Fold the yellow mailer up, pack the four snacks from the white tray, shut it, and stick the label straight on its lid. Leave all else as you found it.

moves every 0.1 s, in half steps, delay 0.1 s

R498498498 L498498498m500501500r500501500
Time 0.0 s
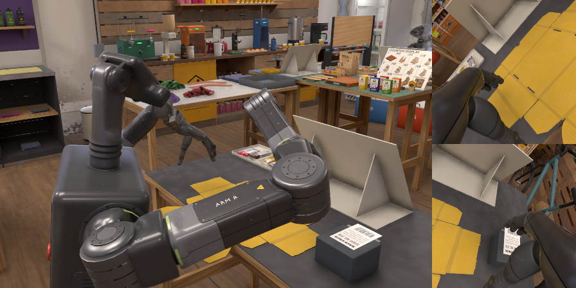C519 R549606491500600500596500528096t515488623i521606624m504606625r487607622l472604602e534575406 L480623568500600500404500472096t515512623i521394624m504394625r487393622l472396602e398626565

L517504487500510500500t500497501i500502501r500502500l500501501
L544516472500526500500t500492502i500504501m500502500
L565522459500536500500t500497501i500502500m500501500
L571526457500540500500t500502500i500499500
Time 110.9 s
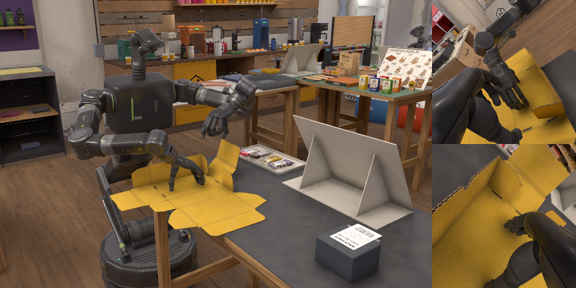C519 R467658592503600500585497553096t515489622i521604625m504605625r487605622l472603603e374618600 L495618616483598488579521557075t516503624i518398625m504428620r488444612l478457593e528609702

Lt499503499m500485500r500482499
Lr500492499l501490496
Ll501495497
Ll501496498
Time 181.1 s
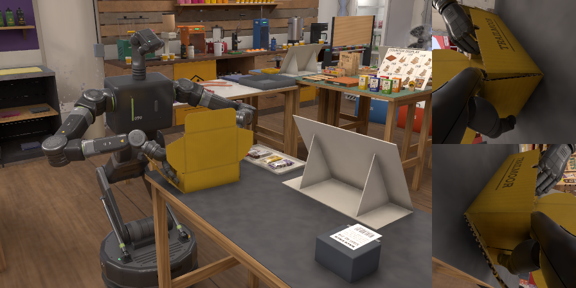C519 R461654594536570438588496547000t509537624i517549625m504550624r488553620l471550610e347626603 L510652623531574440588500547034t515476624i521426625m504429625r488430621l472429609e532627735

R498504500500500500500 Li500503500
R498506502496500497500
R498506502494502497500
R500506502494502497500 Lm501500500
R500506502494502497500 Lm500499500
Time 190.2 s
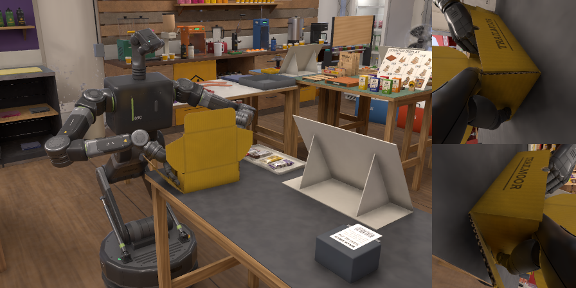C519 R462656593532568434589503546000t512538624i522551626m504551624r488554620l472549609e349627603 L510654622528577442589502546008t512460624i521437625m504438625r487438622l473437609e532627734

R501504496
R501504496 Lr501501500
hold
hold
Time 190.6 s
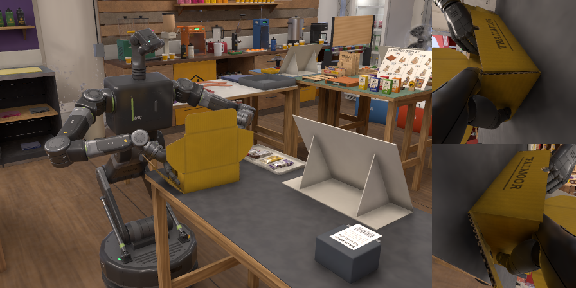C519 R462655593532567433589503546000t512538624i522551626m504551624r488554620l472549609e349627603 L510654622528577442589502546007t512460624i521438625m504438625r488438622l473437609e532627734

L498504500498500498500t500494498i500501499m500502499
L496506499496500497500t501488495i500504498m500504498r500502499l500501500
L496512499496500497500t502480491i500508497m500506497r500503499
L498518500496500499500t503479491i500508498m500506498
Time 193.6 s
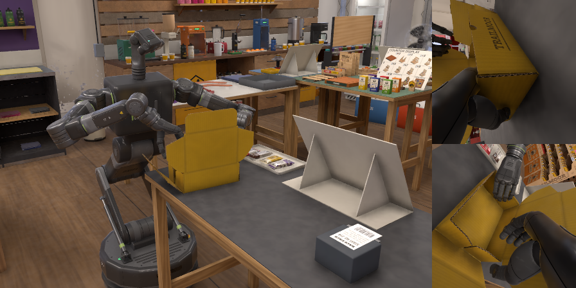C519 R455625593514596478588497547051t515514625i521579626m504579625r487581622l473580610e358607597 L510654622530575440588502547004t511459623i521440624m504440625r488439621l472439610e531628735

R463446481536500503500r500502500l500505500
R476466487524500503500 L498540500
hold
hold
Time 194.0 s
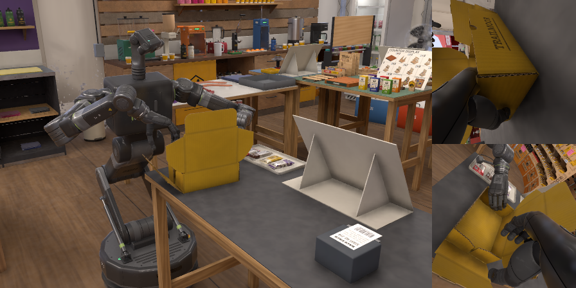C519 R449616591513599499588489546060t515509625i521584626m504584625r487585622l473587610e356604597 L510654622530575440588502547004t511459623i521441624m504440625r488439621l472439610e531628735

R502502498500500500500
hold
R483502491502504498500t500497500i500503500m500503500r500503500l500503499
R449506480507512497500e442504507
R420510471511518498500
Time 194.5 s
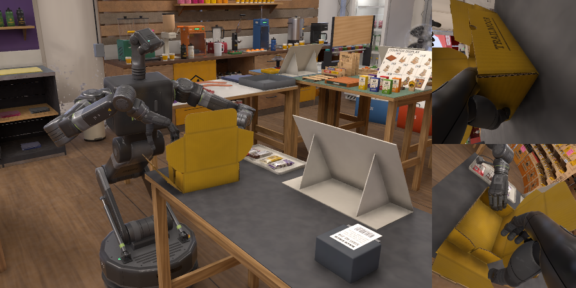C519 R447616590514599499589488545062t515508625i521585626m504585625r487585622l473588609e355604597 L510654622530575440588502547004t511459623i521440624m504440625r488439621l472439610e531628735

R408512468513520496500
R414522469511516496500
R425534467507512495500
R440548470505506495500
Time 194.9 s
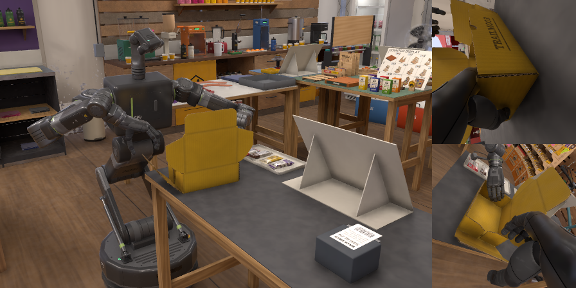C519 R430619585517598504593483532066t515506625i521587626m504587625r487587622l473590609e337607601 L510654622530575440588502547004t511459623i521441624m504440625r488439621l472439610e531628735

R456558475503502494500
R474566485503500494500
R493574493503500494500e475522516
R515562505503500494500
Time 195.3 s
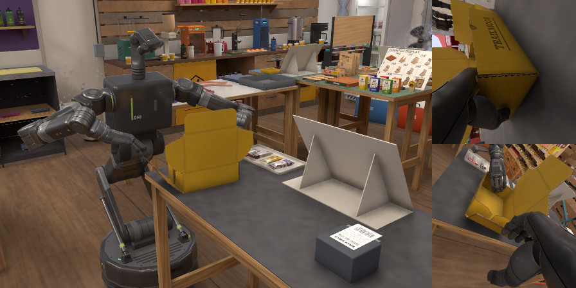C519 R420630580521597506593478529066t515506625i521587626m504587625r487587622l473590609e327612606 L510654622530575440588502547004t511459623i521441624m504440625r488439621l472439610e531628735

R541528518501498494500
R558498525501496492500
R564490526504494489500
R565492524507490483500
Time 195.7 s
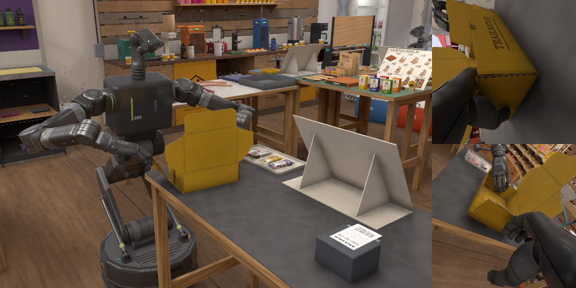C519 R426638584526596508591473530066t515506625i521587626m504587625r487587622l473590609e328616606 L510654622530575440588502547004t511459623i521440624m504440625r488439621l473439610e531628735

R565496524508486479500
R567498525505486483500
R567498525501486492500
R568502527494490501500e554498486
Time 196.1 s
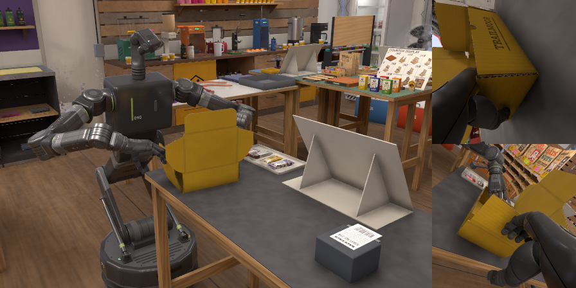C519 R440636589537592515585460536066t515506625i521587626m504587625r487587622l473590609e337621604 L510654622530575440588502547004t511459623i521441624m504440625r488439621l473439610e531628735

R565504531481498505500m501500500
R559506532472502509500
R552508528471504515500
R546514525472504521500i500507500
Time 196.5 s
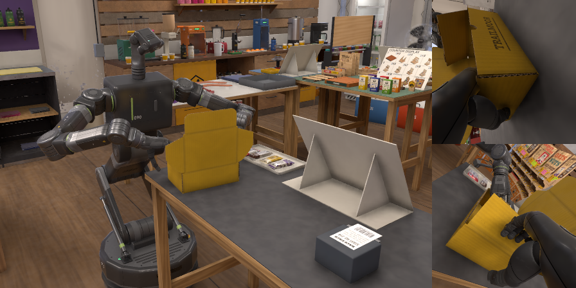C519 R452636595534594506584467543063t515506625i521581626m504587625r487587622l473590609e346619601 L510654622530575440588502547004t511459623i521441624m504440625r488439621l473439610e531628735

R537520519473504525500i500507500m499500500
R526524511474502519500t500505500i500493500m499494500r500494500l500492501
R516522501478502510500t500510500i500489500m500489500r500489500l500487501
R509522496481502505500t500511500m500488500r500489500
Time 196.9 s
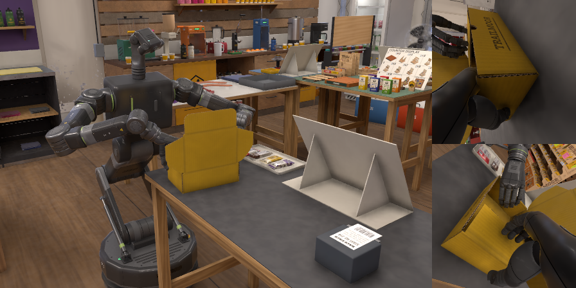C519 R459640599520597487588488545064t515507625i521586626m504586625r487586622l473588609e356614599 L510654622530575440588502547004t511459623i521440624m504440625r488439621l473439610e531628735

R508520491481502503500t500509500i500496500m500495500r500495500l500497500
R508520491481500503500t500503500i500495500m500497500r500497500l500498500
R508522491481500503500t500498500i500499500
R505524495478500500500t501508498i500493499m500496499r500494500l500494500
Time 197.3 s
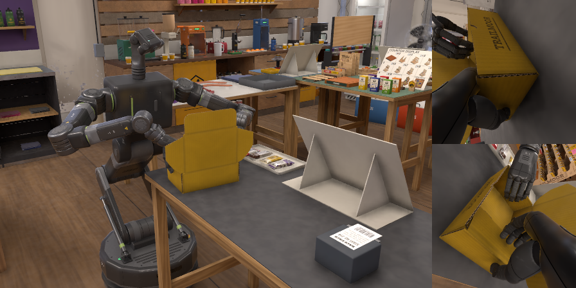C519 R461643598518595473589496546044t515518625i521578626m504576625r487576622l473578610e357614598 L510654622530575440588502547004t511459623i521440624m504440625r488439621l473439610e531628735

R500530498474500497500t501507499i500494499r500494500
R498532500472500495500i500496499e483508503
R496534499471500494500t500504500i500496500m500498500r500496500l500496500
R498532500474500495500m500498500
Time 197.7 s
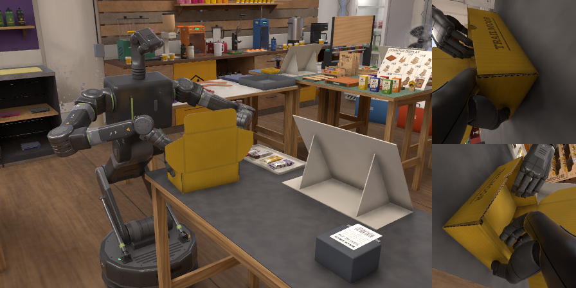C519 R461648597519588457589503546036t515522624i521573625m504572624r487570622l473573610e356615599 L510654622530575440588502547004t511459623i521440624m504440625r488439621l473439610e531628735

R498528500480498496500t500504499i500497500m500498500
R498522498484498497500t500505499i500496500m500497500r500498500l500498500
R498522498484500499500t500506499i500496500m500497500r500498500l500498500
R500518498488500500500t501506499i500495499m500497500r500498500
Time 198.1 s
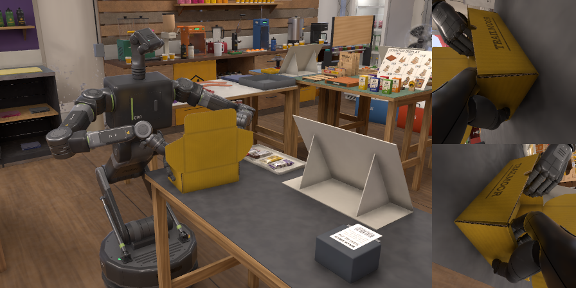C519 R461652597523580444589507546030t515525623i520571625m504569624r487567622l473569610e353618600 L510654622530575440588502547004t511459623i521440624m504440625r488439621l473439610e531628735

Rt501508499i500495499m500497500r500498500l500498500
Rt502509498i500495499m500497500r500498500l500498500
Rt502511498i500495500m500497500r500498500l500498500
Rt502512497i500494499r500498500l500498500
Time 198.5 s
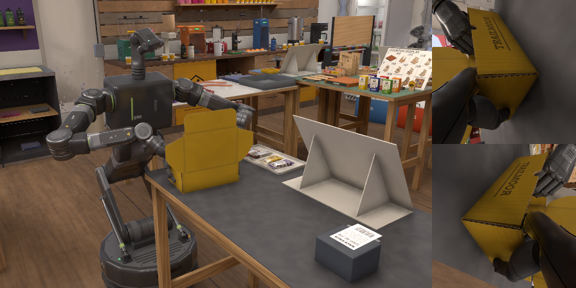C519 R460654596523576439589509545024t515527623i520567624m504565624r487564622l472567610e353619600 L510654622530575440588502547004t511459623i521440624m504440625r488439621l473439610e531628735

Rt502513497i500493499m500497499r500498500l500498500
R502506498503500496500t502514496i500492498m500497499r500498500l500498500
R502506498505500493500t502515496m500497499
R500504498506500489500t503517496i500491498r500499500l500498500
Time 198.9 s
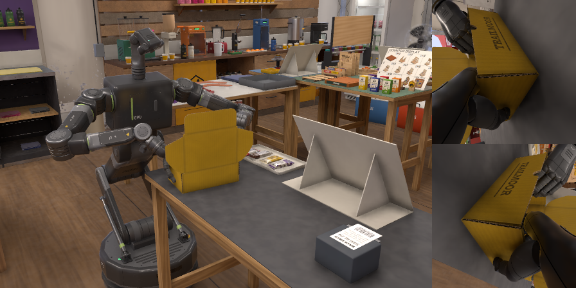C519 R460654596525576440589507545022t514528623i520566625m504563624r487562622l472564610e353620600 L510655622530575440588502547004t511459623i521440624m504440625r488439621l473439610e531628735

R500502498507500487500t503518495m500497499
R502502498509500487500t504519495i500490498m500496499r500499500
R502502498509500487500t504520494i500488497m500494499
R502502498506500489500m500494498
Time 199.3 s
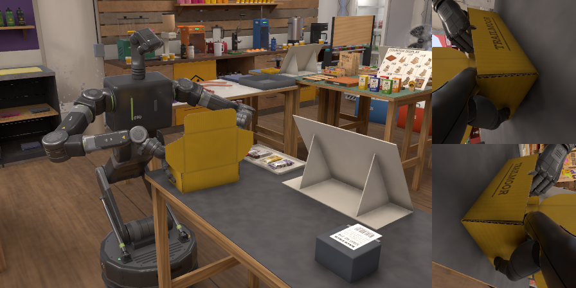C519 R460654596531576443589497545021t514529623i521566625m504563625r487561622l472562610e349621601 L510654622530575440588502547004t511459623i521440624m504440625r488439621l473439610e531628735

Rt505521493i499487496
Rt505522492m501493497r500499500
Rt506523492
Rt506524492i500487496
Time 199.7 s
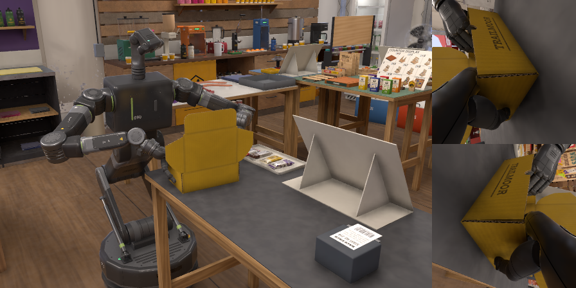C519 R460654596533576444589494545019t514530623i520565625m504563625r487561622l472562610e347623602 L510655622530575440588502547004t511459623i521440624m504440625r488439621l473439610e531628735

Rt506525491i500486495m500493497r501495498
hold
Rt506527490i499486495m500492497
Rt507527489
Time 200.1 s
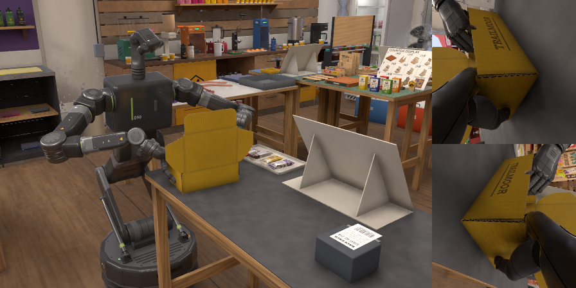C519 R460654596533576444589494545016t514531623i521563624m504561624r488559621l472562610e346622602 L510655622530575440588502547004t511459623i521441624m504440625r488439621l473439610e531628735

Rt507528489
Rt507528488m500494497
Rt507528488i500490496r500497499
R509502504t507529487i500490496
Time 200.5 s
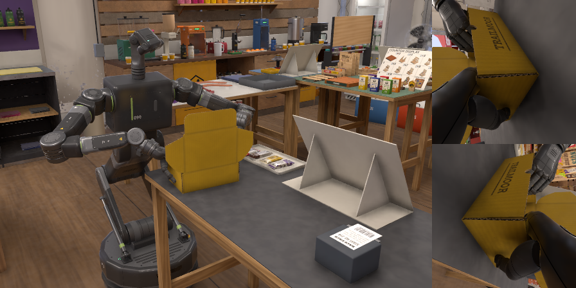C519 R459654596533576444589494545011t515533622i520559624m504559624r488558621l472562610e346622602 L510655622530575440588502547004t511459623i521441624m504440625r488439621l473439610e531628735

Rt507529487i500490496r500496499
Rt507529486m500495497
Rt507530486m500495498r500497499
Ri499491497r500499500
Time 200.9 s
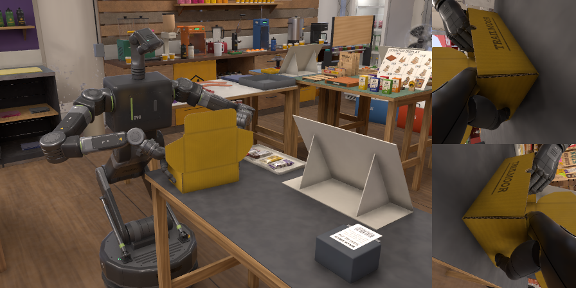C519 R459654595533576444589494544007t515535622i521557623m504557623r488557621l472562610e346622602 L510655622530575440588502547004t511459623i521441624m504440625r488439621l473439610e531628735

Ri499493497
Rt507529486
R513502507502498500500t504517494i500496499m500498499
R513502507501498504500t500502500i501500500m500499500
R511502506499498506500t500499500i500501500m500501500r500501500l500501500
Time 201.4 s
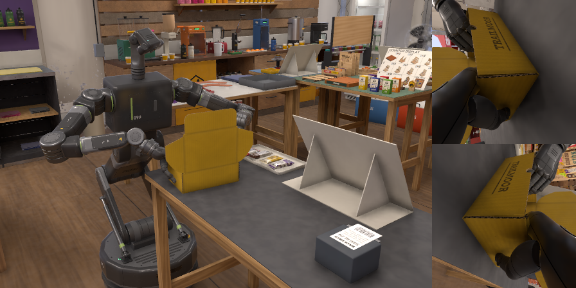C519 R459654595533576444589495545006t515535622i520555623m504556623r487557621l472562610e346622602 L510654622530575441588502547004t511459623i521441624m504440625r488439621l473439610e531628735

R509502504499498508500t500500499i500502500m500502500r500502500l500502500
R508502501499500508500t501501499i500503500m500504500r500503500l500503500
R506502501499500504500t501501499i500503500m500504500r500503500l500503500
R506500501t502495500i500511501m500510501r500512500l501510500
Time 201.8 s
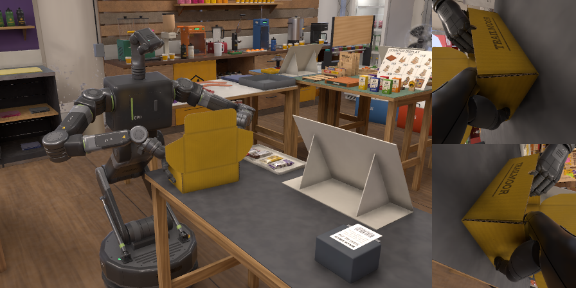C519 R460654596529577443589500545015t514529623i521558623m504559622r488559621l472565610e349621601 L510655622530575440588502547004t511459623i521441624m504440625r488439621l473439610e531628735

R504496501500500502500t502493501i500511502m500510502l500509500
R502494498t501498502i500502503m500500503r500497501l500494499
R501496496502500498500t500499502i500500502m500498502r500496501l500496499
R501500496503500493500t500500501i500497501m500496501r500496500l500496500
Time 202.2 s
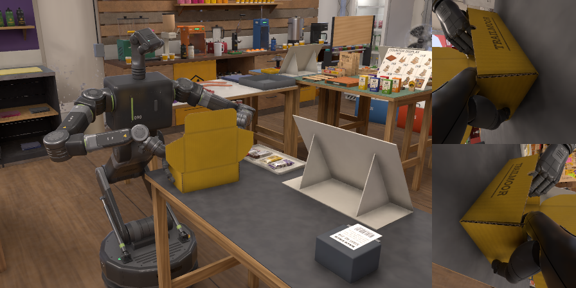C519 R460653596528576442589501545027t515524624i521566625m504566625r487565622l472567609e350621601 L510655622530575440588502547004t511459623i521440624m504440625r488439621l473439610e531628735

R499500496504500491500i500494500m500494500r500494500l500495500
R498500498506500491500r500495500l500495500
R500500498505500493500i500493500m500494500r500495500l500494500
R500502498503500494500i500493500m500494500r500494500l500495500
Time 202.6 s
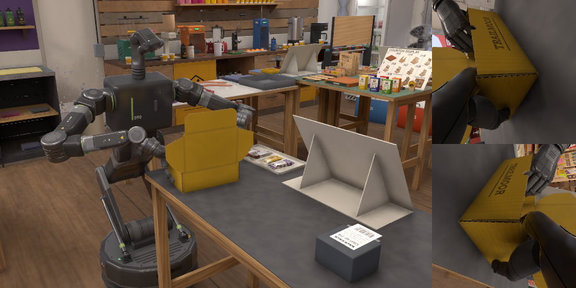C519 R460653596533576445589494545021t515523625i521560626m504559626r487559622l472562609e347622602 L510655622530575440588502547004t511459623i521440624m504440625r488439621l473439610e531628735

Ri500493500m500494500l500495500
Ri500493499m500494499r500494500l500494500
Rt501512498i500494498m500497499l500495500
Rt500506500i500497500m500498500l500498500
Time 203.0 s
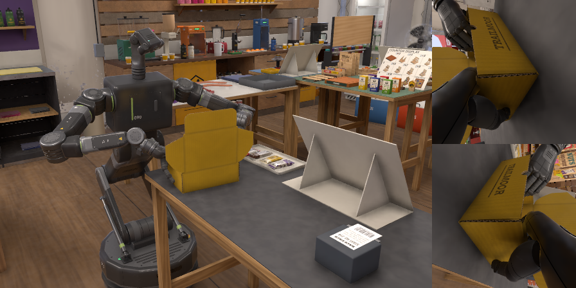C519 R460653596535576445589492545013t515524625i521552626m504552625r487552622l472555609e346622602 L510655622530575440588502547004t511459623i521440624m504440625r488439621l473439610e531628735

Rt500508500i501500500m500498500l501498500
Rt501513496i500494497m500497498r501497499l501495500
Rt503528489i499486493m501493496r501495498
Rt505540480i498479489m501489493r501493497l501497499
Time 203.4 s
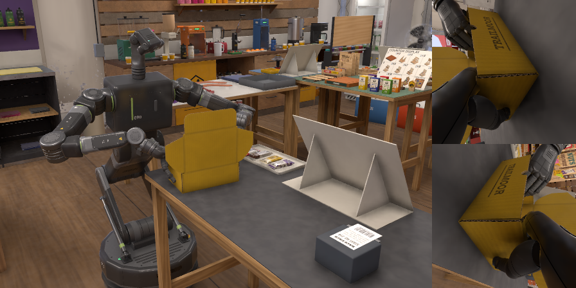C519 R460653596535576445589492545007t515529625i521550625m504551625r488552622l472552610e346622602 L510655622530575440588502547004t511459623i521440624m504440625r488439621l473439610e531628735

R502500498502500498500i497481490m501490494l501496498
Rt505539481i497481491m501490495
Rr501494497l501497499
Rt505537483i498482491l502497499
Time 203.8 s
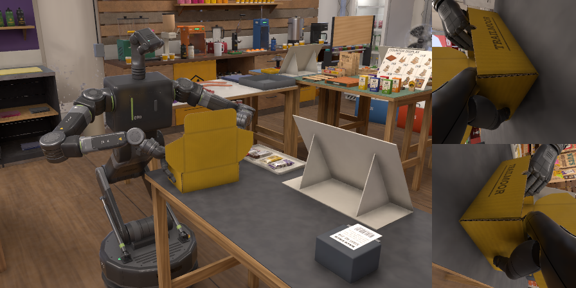C519 R460653596535576446589492545004t515530624i520548625m502550624r487551622l472551610e346622602 L510655622530575440588502547004t511459623i521440624m504440625r488439621l473439610e531628735

R503506496498500500500t504534485i499484492m503492496
R503512496496500499500t504531487i499486493m503493496r501495498
R502518498496502499500t504529489i499487494m502494497r501496498
R502524498496502499500t503528490i499488494
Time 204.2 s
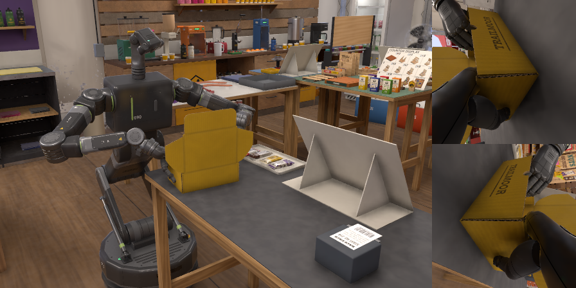C519 R460653596535575444589493546004t515530624i520548625m505549625r487550622l472551610e346622602 L510655622530575440588502547004t511459623i521440624m504440625r488439621l473439610e531628735

R503528496496502499500t504527490i500489495
R503532496496502499500m500495497
R503536494496500501500t505526491r501497499l502498499
R503542494t505525491
